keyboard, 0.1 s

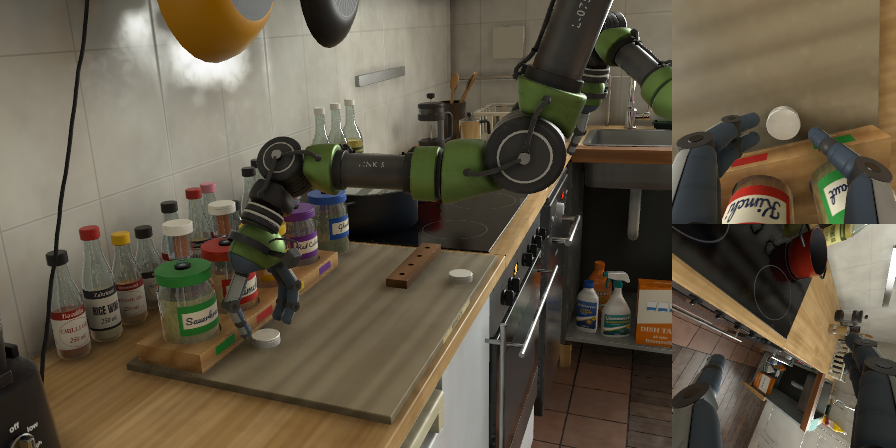R 501 230 1512, -24 65 72, -21 -76 62, 126, tips 0 -75 146, 12 74 147, -12 74 147. L -135 415 914, 1 100 0, -72 0 -70, 53, tips 0 36 145, 12 -34 146, -12 -34 146. Base. Camera 460, -2 28 96, 100 6 0

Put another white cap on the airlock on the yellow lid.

L> f3
